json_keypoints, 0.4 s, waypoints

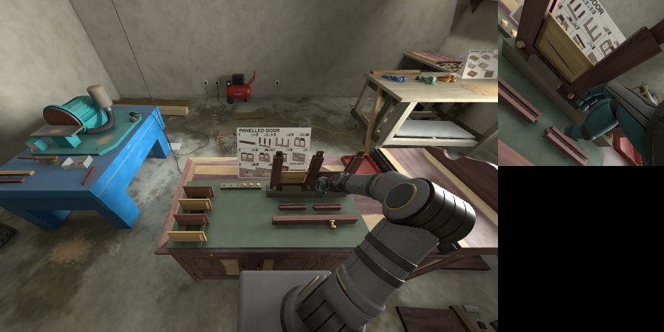R 508 -167 148, -2 -1 -100, 100 0 -2, 40, tips 13 13 104, 20 66 105, 5 66 105. Base. Head 0 45. Camera 21 158 806, 71 0 -71, 0 -100 0
{"arm": {"points": [510.7, -166.7, 267.9, 478.2, -167.4, 148.5, 538.4, -167.4, 147.3], "thumb": [12.8, 12.8, 104.4], "index": [20.1, 65.8, 105.0], "middle": [5.0, 65.5, 105.2]}, "base": [0.0, 0.0, 0.000], "head": [0.001, 0.786]}

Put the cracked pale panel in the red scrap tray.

{"arm": {"points": [543.0, -72.2, 335.0, 506.8, -70.5, 216.7, 567.4, -69.6, 213.7], "thumb": [12.9, 12.5, 104.4], "index": [20.2, 65.6, 105.0], "middle": [5.1, 65.3, 105.3]}, "base": [0.4, -0.8, 0.001], "head": [-0.002, 0.784]}
